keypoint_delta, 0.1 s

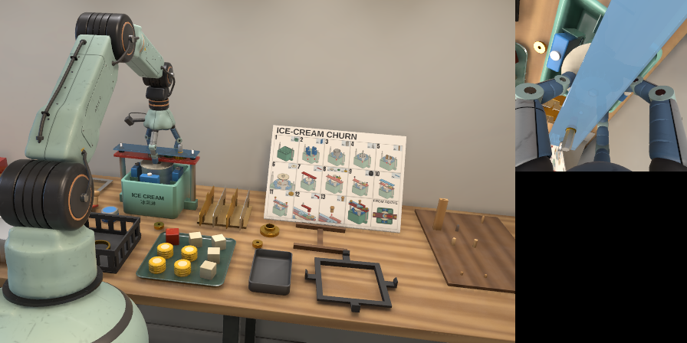R -279 508 1302, 0 100 0, 15 0 99, 59, tips 0 -46 147, 27 19 145, -27 19 145. Base. Camera 679, 2 39 92, 100 -5 0

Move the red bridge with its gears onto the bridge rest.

R500500501503499516498499482t500518497i493490497m507489497 B500500500
